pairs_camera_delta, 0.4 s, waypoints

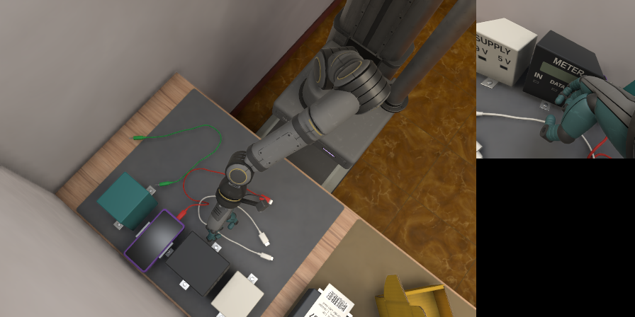R -34 190 1095, 19 52 83, -79 58 -19, 13, tips 14 21 90, 14 57 91, 5 37 62. Base. Camera 1158, 1 -30 -96

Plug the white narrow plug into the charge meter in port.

position x=+77 y=+54 z=+16 rotation rx=-7.8 ry=+0.7 rz=-32.5 grip=-1 thumb thumb_x=+0 thumb_y=+0 thumb_z=+0 index index_x=+0 index_y=+0 index_z=+0 middle middle_x=+0 middle_y=+0 middle_z=+0 | base forward=+0 left=+0 turn_left=+0.0
